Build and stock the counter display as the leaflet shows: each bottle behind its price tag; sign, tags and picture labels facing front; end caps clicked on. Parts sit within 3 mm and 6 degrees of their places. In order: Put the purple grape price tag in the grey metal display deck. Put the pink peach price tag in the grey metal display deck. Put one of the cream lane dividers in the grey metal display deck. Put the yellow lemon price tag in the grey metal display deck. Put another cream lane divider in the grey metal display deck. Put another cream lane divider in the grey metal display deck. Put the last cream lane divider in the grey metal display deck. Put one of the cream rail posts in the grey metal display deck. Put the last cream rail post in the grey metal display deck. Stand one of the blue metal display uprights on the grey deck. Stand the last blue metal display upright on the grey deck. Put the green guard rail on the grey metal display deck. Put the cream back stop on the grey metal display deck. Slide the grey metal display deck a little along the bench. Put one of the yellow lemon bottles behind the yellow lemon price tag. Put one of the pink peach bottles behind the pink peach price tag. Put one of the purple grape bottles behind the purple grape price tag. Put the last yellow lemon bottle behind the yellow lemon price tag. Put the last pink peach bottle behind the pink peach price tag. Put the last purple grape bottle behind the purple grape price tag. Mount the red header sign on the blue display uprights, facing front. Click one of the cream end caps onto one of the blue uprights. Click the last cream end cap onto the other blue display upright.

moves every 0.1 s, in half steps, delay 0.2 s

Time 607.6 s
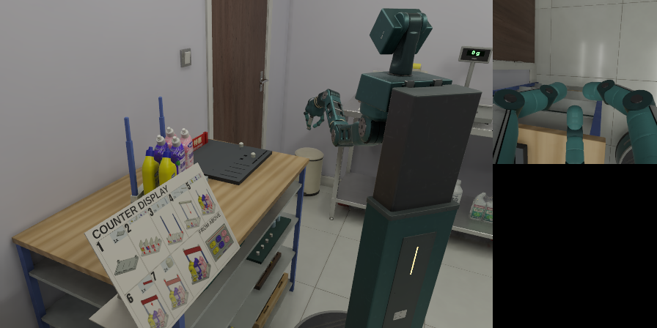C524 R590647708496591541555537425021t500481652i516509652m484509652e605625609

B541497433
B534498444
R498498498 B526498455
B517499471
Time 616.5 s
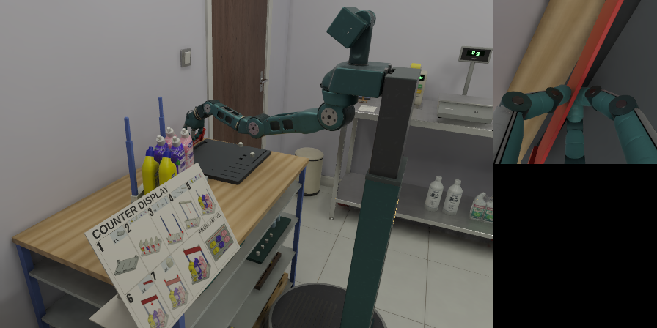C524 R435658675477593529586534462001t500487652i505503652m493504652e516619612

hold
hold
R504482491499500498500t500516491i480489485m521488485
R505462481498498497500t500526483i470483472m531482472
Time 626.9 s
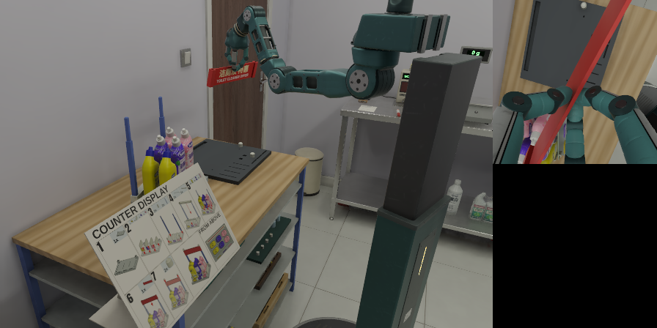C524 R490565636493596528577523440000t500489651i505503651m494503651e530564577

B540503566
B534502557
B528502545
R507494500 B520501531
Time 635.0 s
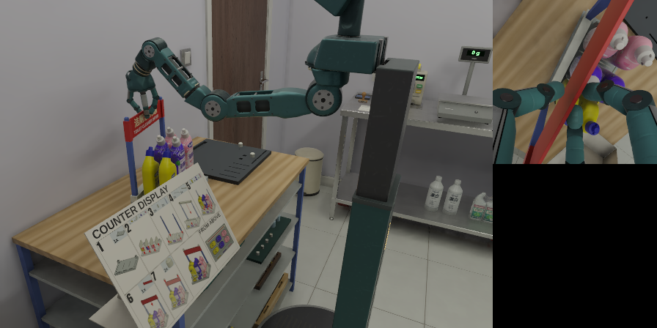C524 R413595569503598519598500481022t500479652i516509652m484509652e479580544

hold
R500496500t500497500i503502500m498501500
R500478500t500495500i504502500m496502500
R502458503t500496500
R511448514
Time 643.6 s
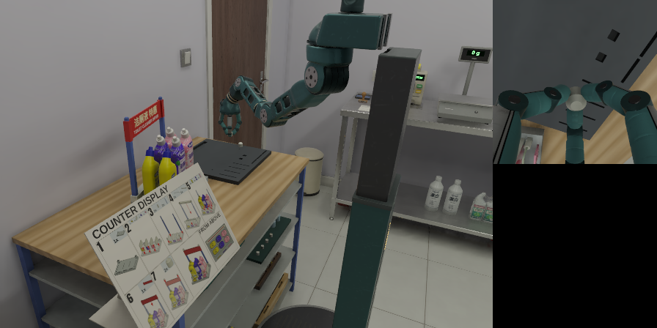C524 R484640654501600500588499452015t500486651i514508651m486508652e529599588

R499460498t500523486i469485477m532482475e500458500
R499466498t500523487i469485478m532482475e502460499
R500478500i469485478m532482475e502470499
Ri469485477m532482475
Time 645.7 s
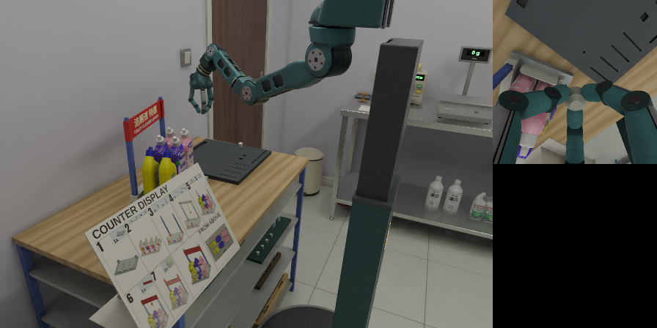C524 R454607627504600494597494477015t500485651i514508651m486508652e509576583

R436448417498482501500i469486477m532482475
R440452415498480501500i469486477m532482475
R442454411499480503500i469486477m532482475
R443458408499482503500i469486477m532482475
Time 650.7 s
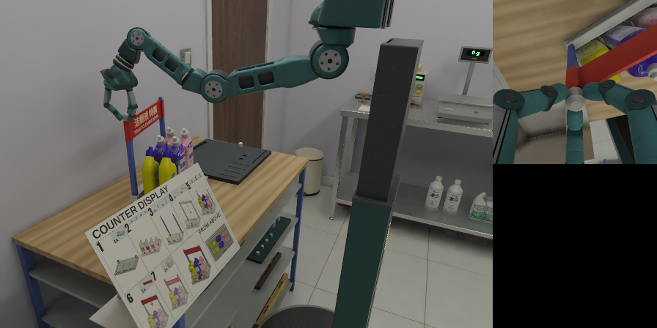C524 R406588535502600504594497535021t500482651i517510651m483510652e479562533

R512464539497506495500i501501501
R520480569495512491500i502501501m499501501
R528492593493518488500t500498501
R532502609492520486500
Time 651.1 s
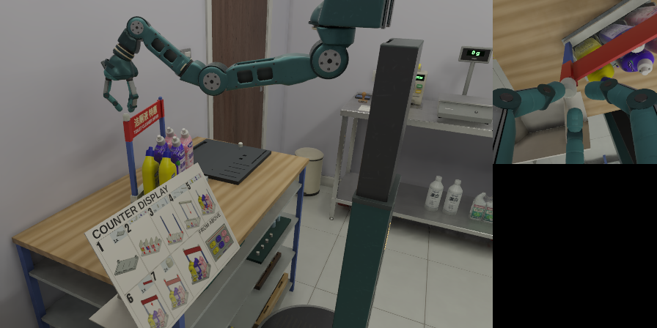C524 R407580538504600503594495533027t500479652i519511651m481511652e478556536

R534506612490520487500
R537510613492518486500
R541508611493518488500
R542508610495518491500
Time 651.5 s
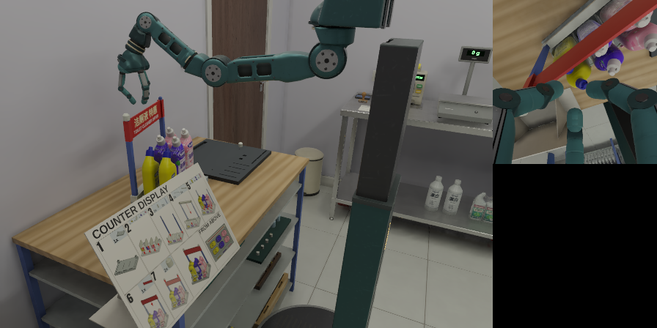C524 R414580558512599496597489521029t500477653i520511652m480511652e480552549

R544510609497518495500
R546512608497518499500
R550514607499516503500
R551518605500516504500
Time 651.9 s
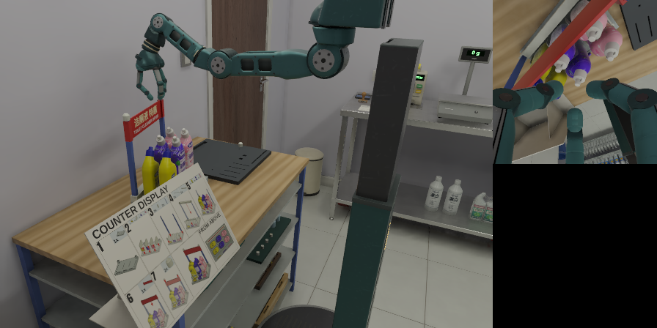C524 R423581581518598490598483509029t500477653i520511652m480511652e484549562

R551518605503516505500
R552520602505516509500
R553522604507516512500
R553528601507516512500
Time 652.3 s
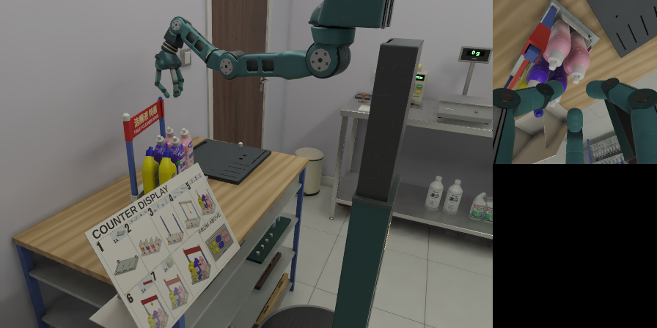C524 R433585603514598488599485497029t500477653i520511652m480511652e492552575

R553528601509516511500
R553528601510514513500
R553528601511514514500
R553526597511514514500
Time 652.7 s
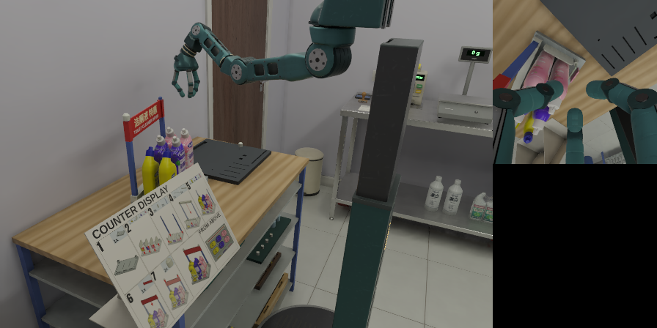C524 R444590624505600492599494485029t500477653i520511652m480511652e502559584

R552526590511514514500
R543522577510512513500
R533518559508508509500
R518510534506504506500
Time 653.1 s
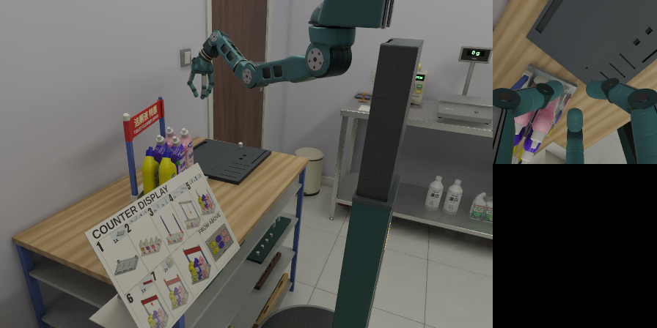C524 R455596644494600499597506476029t500477653i520511652m480511652e512564591

hold
hold
hold
hold
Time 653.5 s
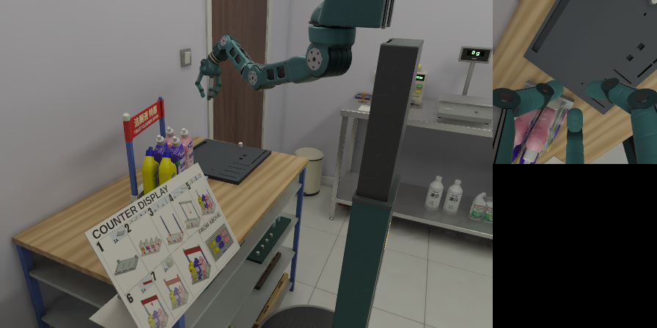C524 R459598652489599503595511472029t500477653i520511652m480511652e517565594

B500500501
B496500508
B489500521
B481499537
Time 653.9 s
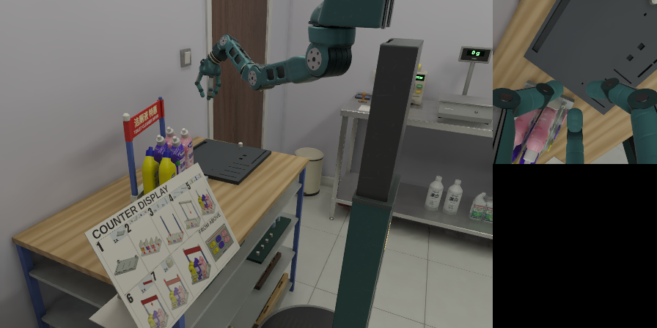C524 R459598652489599503595511472029t500477653i520511652m480511652e516566594

R502496492 B474499551
B468498562
B464498571
R501498497 B462497576
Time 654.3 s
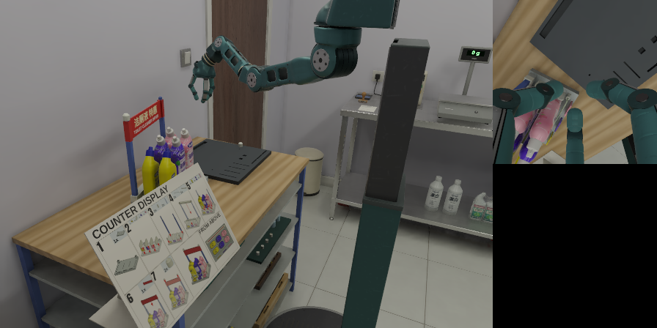C524 R454599642489599502597511479029t500477653i520511652m480511652e516566585

B461497576
B462497574
B465498567
B470498558
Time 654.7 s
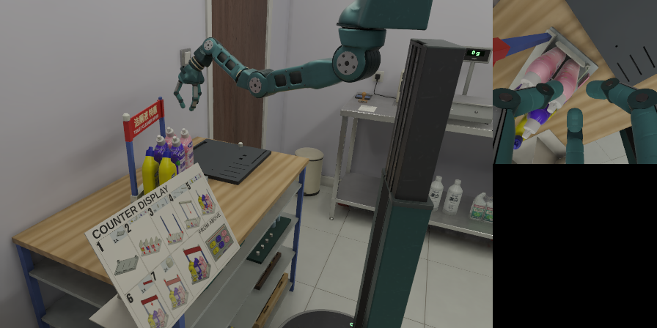C524 R445598602489599500599511502029t500477653i520511652m480511652e517566564

R501502504 B475499547
B482499535
B490499519
R496502504 B495500503
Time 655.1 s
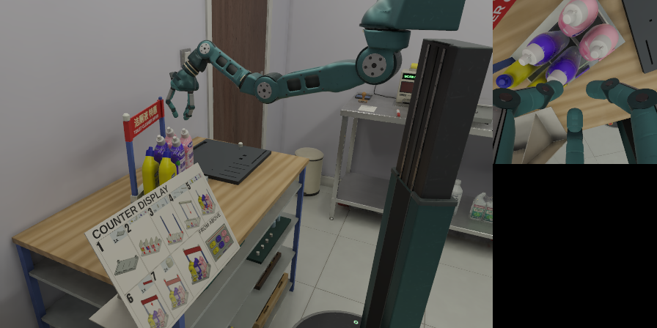C524 R445598573489599498597511520029t500477653i520511652m480511652e522566548

R496502504 B493500486
R498502504 B485500469
R504498506 B476501454
R512492505500502500500 B469501440
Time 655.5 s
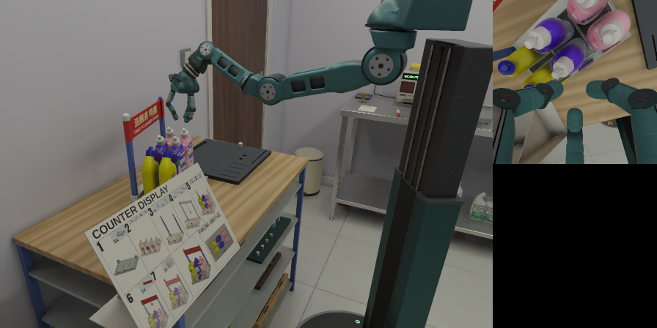C524 R446598570489599498597511521029t500477653i520511652m480511652e525566547

R515492507 B463502431
B460502426
B459503423
B461503424
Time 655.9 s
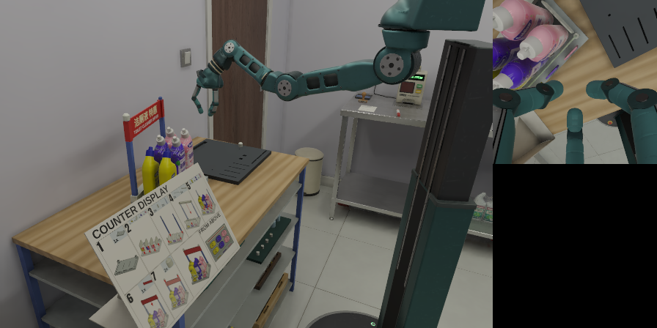C524 R470598596490599500599510506029t500477653i520511652m480511652e543565560

B464502430
B468502441
B474501452
R495500498 B482501466
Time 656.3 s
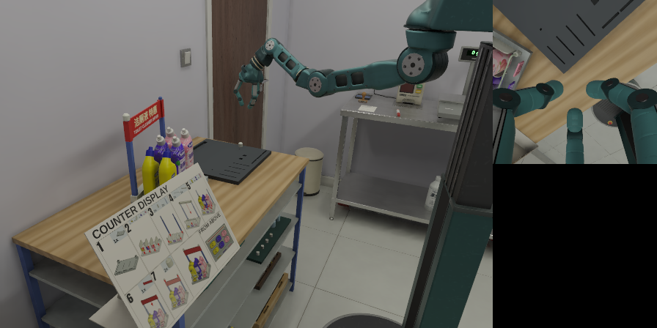C524 R508598624490599502598511485029t500477653i520511652m480511652e572565573

B492501484
R489504497 B500500491
R487504498 B509500485
R494504501 B517500469
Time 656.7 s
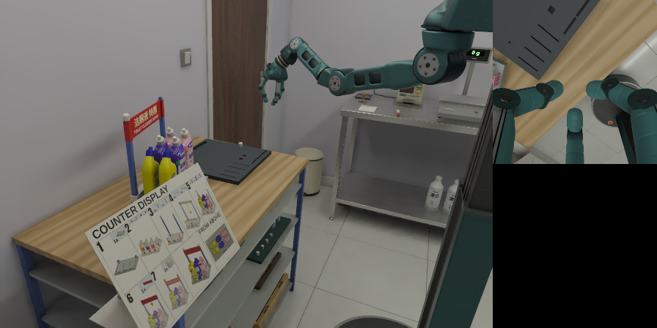C524 R529597635489599503596511474029t500477653i520511652m480511652e587565578

R500502504500500500500 B524499454
R504502507 B530499440
B535498431
R501502504 B538498426
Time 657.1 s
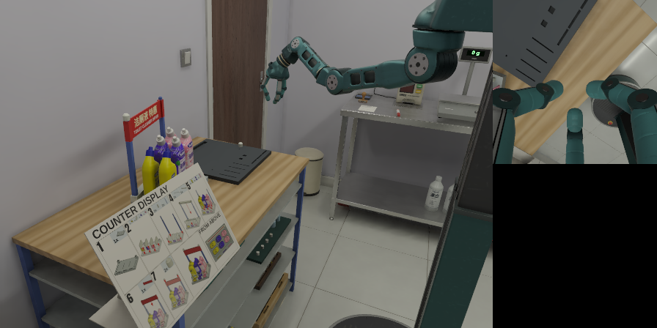C524 R533598646490599504594511467029t500477653i520511652m480511652e587566585

B538498424
B537498426
B535498429
B531498437
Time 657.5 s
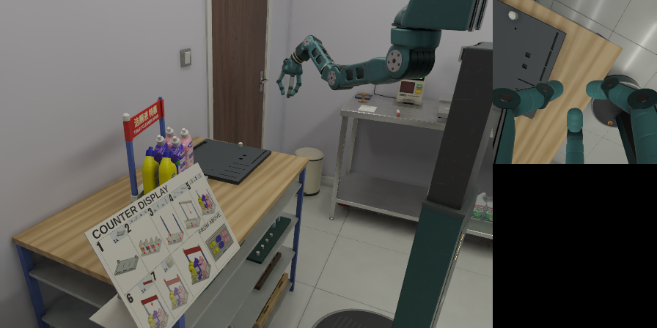C524 R552598675491599506585511449029t500477653i520511652m480511652e593565604

B526499449
B518499464
R498498496 B511500480
R497496493 B505500496
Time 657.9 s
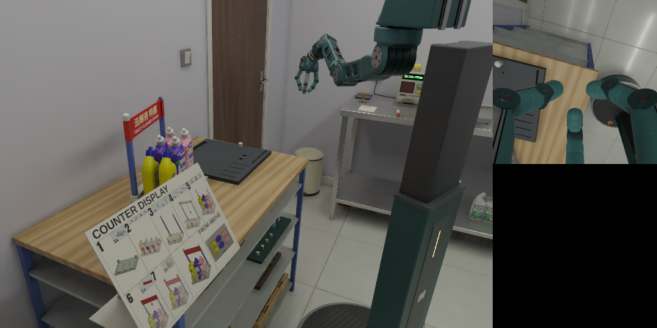C524 R574598697492599507574511434029t500477653i520511652m480511652e601565619

R497494493 B507500513
B513500529
R493502500 B522501545
B529501558
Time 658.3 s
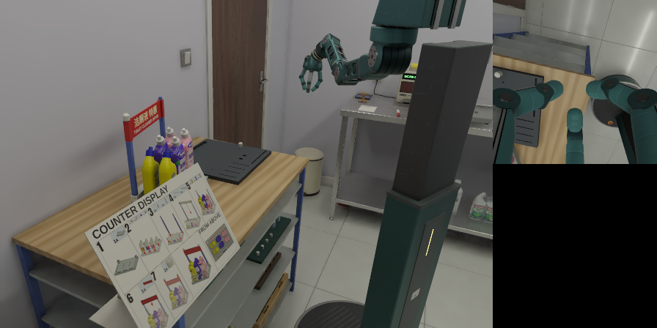C524 R576598701492599508573511432029t500477653i520511652m480511652e601565623

R486508505498498499500 B535502567
B538502572
B539503576
B537502573
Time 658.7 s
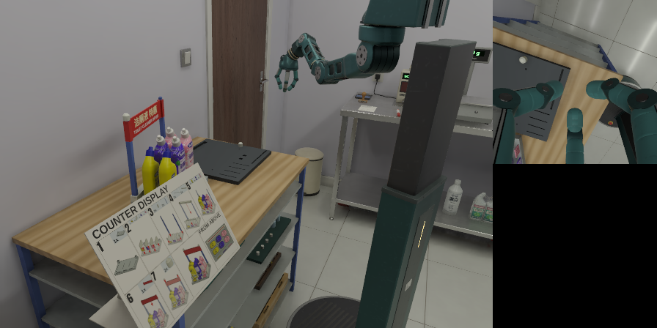C524 R542598700491599506582511444029t500477653i520511652m480511652e579566626

R502496496 B535502568
B531502560
B525501550
R503498501 B517501533
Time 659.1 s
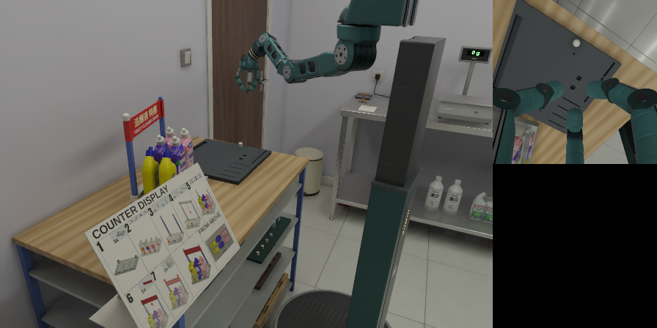C524 R497598690490599504592510463029t500477653i520511652m480511652e548565626

R507496500 B509500517
R512496500
R512496500
hold
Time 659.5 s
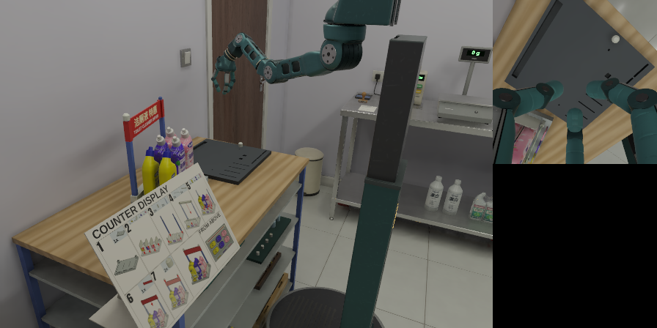C524 R474599682490599503596510473029t500477653i520511652m480511652e532565624

hold
hold
R496502500
hold
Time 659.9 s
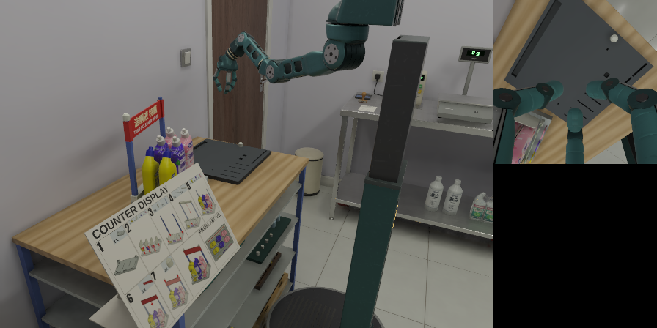C524 R476598682490599503596511473029t500477653i520511652m480511652e533565624

hold
hold
hold
hold
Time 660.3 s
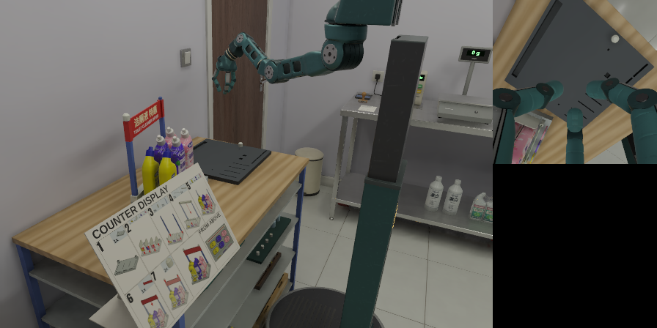C524 R475598682490599503596511473029t500477653i520511652m480511652e533565624

R497508499e500506500
R500516500e500516500
R502528499e500528500
R502536499e500538500
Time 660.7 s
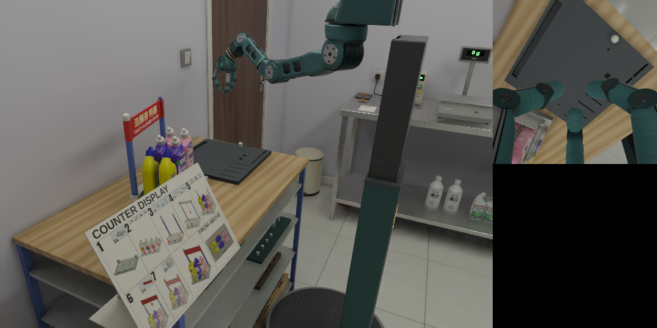C524 R475598682490599503596511473029t500477653i520511652m480511652e533565624

R500548500e500544500
R498554501e502548499
R498552501e500548500
R500550500e500548500
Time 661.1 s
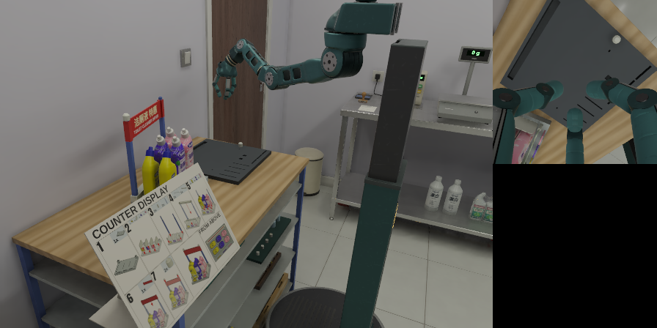C524 R475606682490599503596511473029t500477653i520511652m480511652e533573624

R502544499e500546500
R502540499e500542500
R500538500e500540500
R500542500e500542500
